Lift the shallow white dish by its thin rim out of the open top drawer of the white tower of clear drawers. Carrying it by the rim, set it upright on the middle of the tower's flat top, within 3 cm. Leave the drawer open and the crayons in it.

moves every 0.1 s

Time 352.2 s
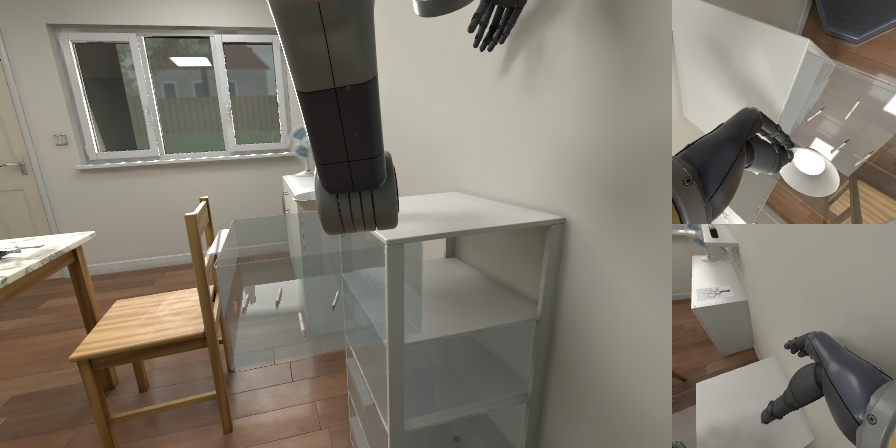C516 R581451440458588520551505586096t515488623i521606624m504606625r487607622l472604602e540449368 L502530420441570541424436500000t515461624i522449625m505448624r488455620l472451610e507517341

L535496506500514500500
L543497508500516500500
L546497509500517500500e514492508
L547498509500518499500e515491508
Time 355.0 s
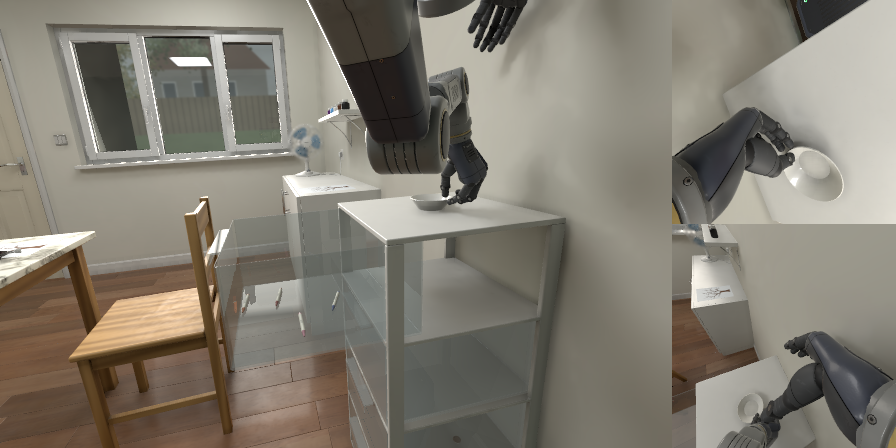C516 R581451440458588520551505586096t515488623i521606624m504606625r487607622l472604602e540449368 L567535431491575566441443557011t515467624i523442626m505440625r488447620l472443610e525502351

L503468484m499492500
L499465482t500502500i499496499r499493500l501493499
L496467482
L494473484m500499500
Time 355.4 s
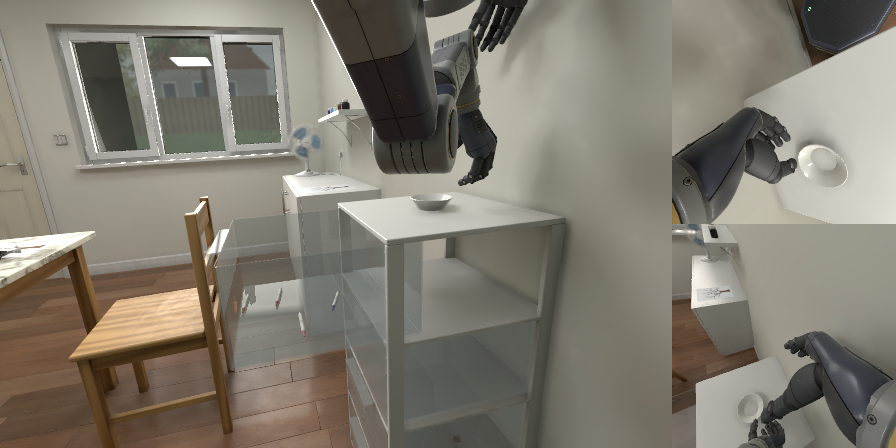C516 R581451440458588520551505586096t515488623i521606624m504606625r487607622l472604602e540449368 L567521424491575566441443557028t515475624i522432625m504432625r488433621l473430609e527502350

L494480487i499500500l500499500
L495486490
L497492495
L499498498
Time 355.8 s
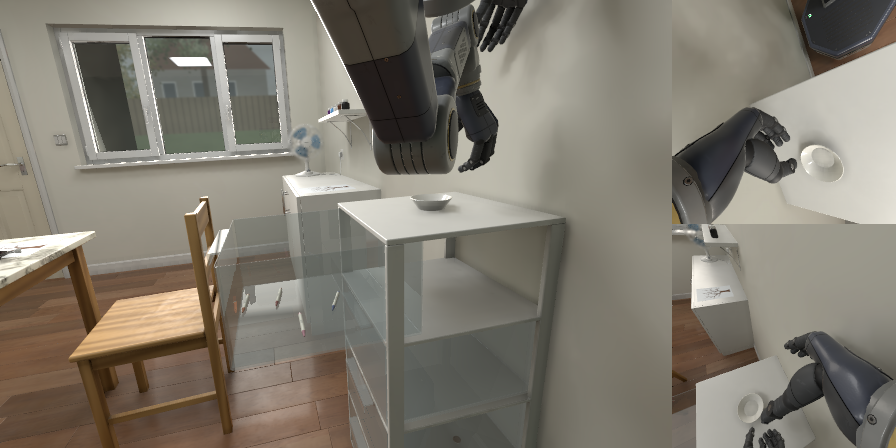C516 R581451440458588520551505586096t515488623i521606624m504606625r487607622l472604602e540449368 L565515420491575566441443557028t515475624i521432625m504432625r487432621l473429609e527503350

hold
hold
hold
hold
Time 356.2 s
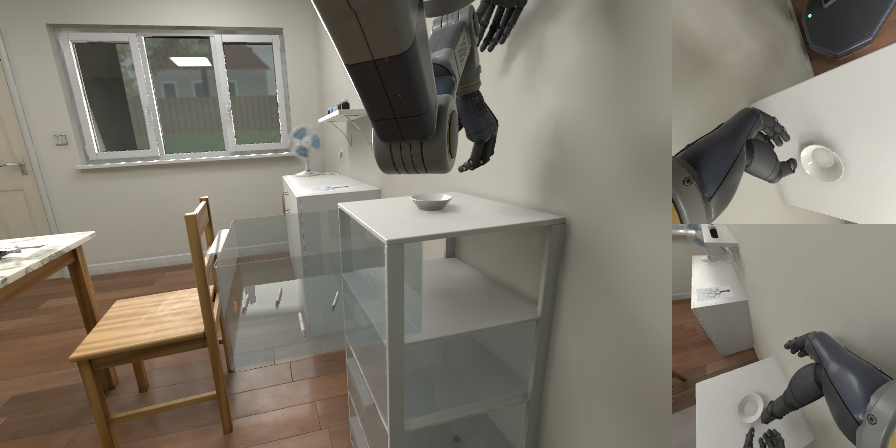C516 R581451440458588520551505586096t515488623i521606624m504606625r487607622l472604602e540449368 L565515420490575565441443557028t515475624i521432625m504432625r487432621l473429609e527502350

hold
hold
hold
hold
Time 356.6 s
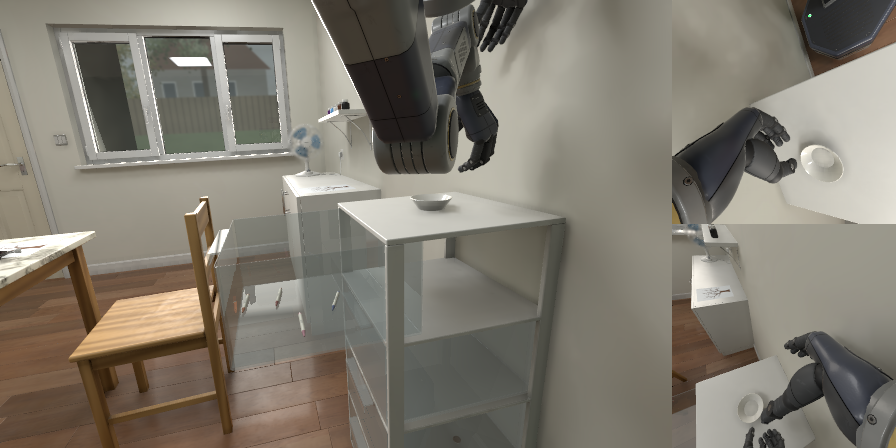C516 R581451440458588520551505586096t515488623i521606624m504606625r487607622l472604602e540449368 L565515420490575565441443557028t515475624i521432625m504432625r487432621l473429609e527502350

done
